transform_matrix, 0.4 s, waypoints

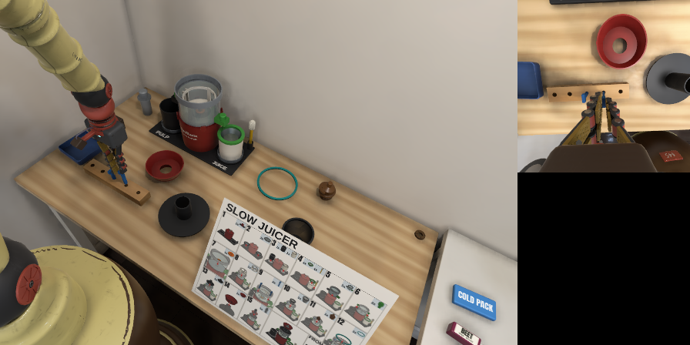R 457 179 121, -1 0 -100, -15 -99 0, 6. Base. Camera 8 -369 904, 61 17 -78, 37 -92 9
matrix: 0.989 -0.149 -0.005 0.457 -0.149 -0.989 -0.003 0.179 -0.005 0.003 -1.000 0.121; gripper: 0.006
base: 0.000 0.000 0.000

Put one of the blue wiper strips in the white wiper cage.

matrix: 0.989 -0.149 -0.006 0.555 -0.149 -0.989 -0.004 0.126 -0.006 0.005 -1.000 0.240; gripper: 0.000
